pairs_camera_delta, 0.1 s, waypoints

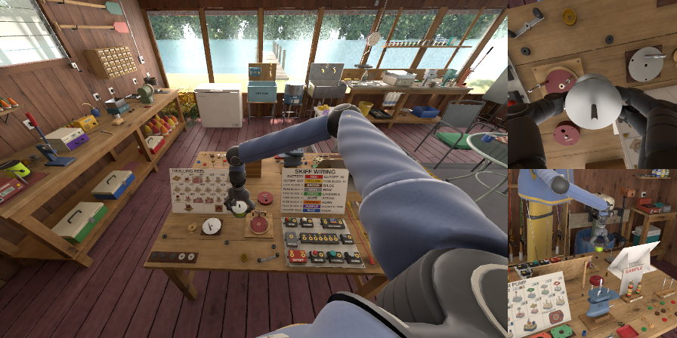R -77 227 943, -1 77 64, -96 -18 21, 57, tips 0 -40 169, 15 39 170, -15 40 169. Base. Camera 935, 0 -77 -64

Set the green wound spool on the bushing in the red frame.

position x=+90 y=+1 z=+3 rotation rx=-0.6 ry=-2.4 rz=-2.1 grip=-14 thumb thumb_x=+0 thumb_y=+24 thumb_z=-9 index index_x=+0 index_y=-17 index_z=-4 middle middle_x=+0 middle_y=-19 middle_z=-5 | base forward=+0 left=+0 turn_left=+0.0
